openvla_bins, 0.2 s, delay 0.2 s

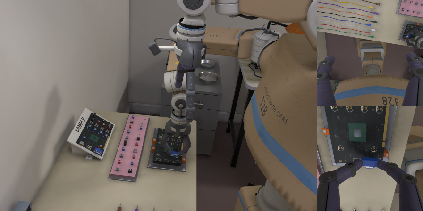R 63 176 1190, -6 84 54, 99 11 -6, 24, tips 0 -22 145, 0 20 146. L 58 -17 736, -5 84 54, -11 -54 84, 126, tips 0 75 146, 0 -74 147. Base. Camera 848, 6 -84 -54

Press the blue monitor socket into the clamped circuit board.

128 131 130 128 128 128 20 128 128 128 128 128 128 128 128 129 128 128 128 255 128 128 128 128 128 128 128 128 128
